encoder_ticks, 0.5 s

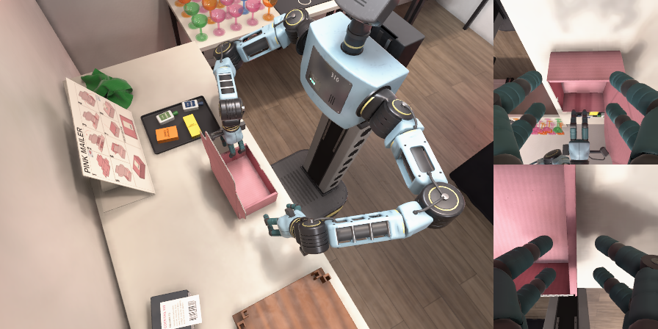R joints 61 26 -68 102 -114 103 -20, 439 -66 910, 0 0 -100, -4 -100 0, 39, tips 19 -29 131, 19 26 131, -19 26 131, -19 -29 131. L joints 105 73 -114 98 -52 71 10, 451 271 970, -5 -57 -82, 100 -8 0, 63, tips 19 40 131, 19 -40 131, -19 -40 131, -19 41 132. Torso joints 700. Base. Camera 723 493 1886, -26 -42 -87, -86 50 2
2745,2347,1279,3212,753,3221,1826,39,19,-29,131,19,26,131,-19,26,131,-19,-29,131,3244,2883,750,3168,1454,2851,2165,63,19,40,131,19,-40,131,-19,-40,131,-19,41,132,700,0,0,2048

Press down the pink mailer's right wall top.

2796,2394,1248,3238,810,3202,1830,39,19,-28,131,19,28,131,-19,28,131,-19,-28,130,3245,2884,751,3169,1455,2853,2165,64,19,41,131,19,-40,131,-19,-41,131,-19,41,132,699,0,0,2048
